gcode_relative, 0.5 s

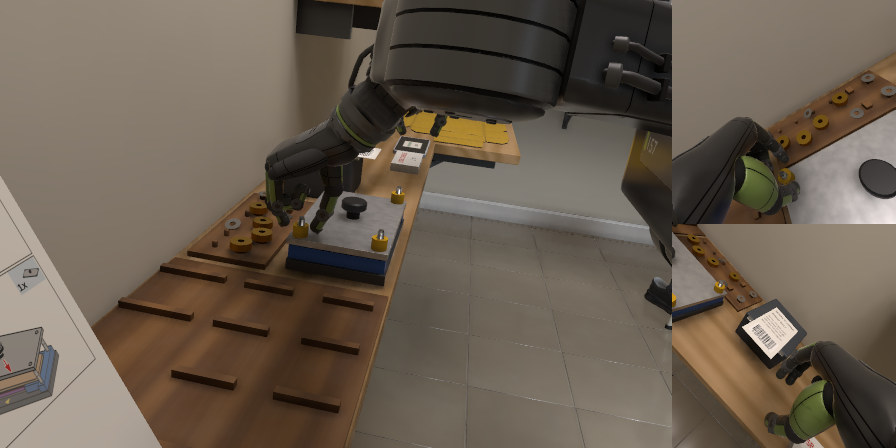R 384 -364 113, 0 0 -100, 97 26 0, 43, tips 15 18 125, 24 75 126, 6 76 125, -10 40 66, -22 39 60. L 488 31 62, 1 -16 -99, -100 1 -2, 13, tips 15 -27 124, 15 -67 125, 6 -43 74, -10 -40 66, -22 -40 59. Base. Camera 330 717 327, 15 -92 -35, -98 -20 10

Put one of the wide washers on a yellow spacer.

T1 G91 G1 X0.2 Y-0.7 Z-0.4
T2 G91 G1 X48.9 Y-58.6 Z20.7 A8.4 B-2.8 C0.3 S13.5
T2 M100 (little) 0.8 1.0 0.8
